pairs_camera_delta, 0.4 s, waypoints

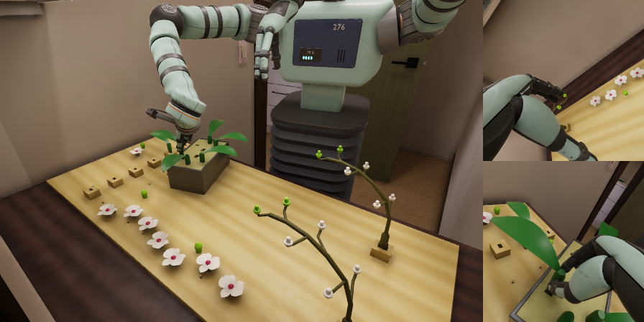R -177 -41 781, -36 75 55, 24 -49 84, 1, tips 14 31 104, 14 51 104, 5 38 53. L 53 -175 505, 3 87 49, 41 -46 79, 81, tips 13 10 103, 18 -89 104, 3 -89 105. Base. Camera 474, -3 -87 -49

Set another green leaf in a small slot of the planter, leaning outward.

R: position x=-1 y=+8 z=+5 rotation rx=+0.0 ry=+0.0 rz=-0.1 grip=-1 thumb thumb_x=+0 thumb_y=+8 thumb_z=-3 index index_x=+1 index_y=-7 index_z=-2 middle middle_x=+0 middle_y=+0 middle_z=+0 | L: position x=+0 y=+0 z=+0 | base forward=+0 left=+0 turn_left=+0.0
